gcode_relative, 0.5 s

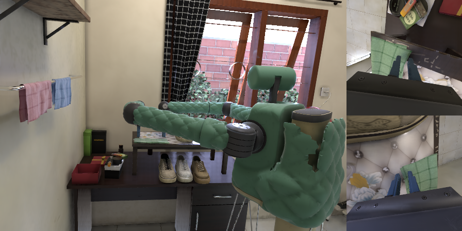R 825 6 979, -26 17 -95, -78 54 31, 20. L 926 159 978, -26 17 -95, 79 -53 -32, 20. Base. Camera -439 1146 1457, 71 -68 -19, -69 -73 6

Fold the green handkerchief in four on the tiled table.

T1 G91 G1 X3.6 Y-16.3 Z40.3 A-3.6 B-5.3 C-0.2 S20.5
T2 G91 G1 X8.1 Y11.1 Z8.1 A0.1 B2.8 C21.3 S59.7
M100 (base) 0.0 0.1 0.1
